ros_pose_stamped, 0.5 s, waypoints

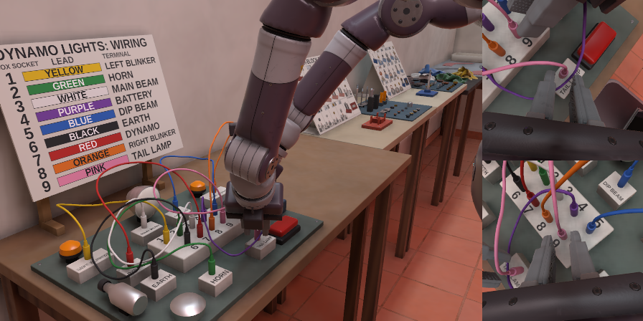R 565 139 81, 31 53 -79, 87 -50 1, 22. L 478 177 76, 29 -50 -81, -86 -51 1, 23. Base. Camera 75 777 468, 56 -76 -34, -81 -59 0
right_pose: {position: {x: 0.5650, y: 0.1386, z: 0.0810}, orientation: {x: -0.818, y: -0.475, z: -0.282, w: 0.160}}
right_gripper: {position: 0.0225}
left_pose: {position: {x: 0.4781, y: 0.1767, z: 0.0760}, orientation: {x: 0.829, y: -0.470, z: 0.262, w: 0.155}}
left_gripper: {position: 0.0225}
base: {forward: 0.0000, left: 0.0000, turn_left: 0.000}

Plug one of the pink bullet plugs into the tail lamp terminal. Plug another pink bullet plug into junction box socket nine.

right_pose: {position: {x: 0.5292, y: 0.1000, z: 0.1769}, orientation: {x: -0.818, y: -0.477, z: -0.280, w: 0.160}}
right_gripper: {position: 0.0625}
left_pose: {position: {x: 0.4437, y: 0.2125, z: 0.1723}, orientation: {x: 0.828, y: -0.470, z: 0.264, w: 0.154}}
left_gripper: {position: 0.0625}
base: {forward: -0.0002, left: 0.0001, turn_left: 0.000}
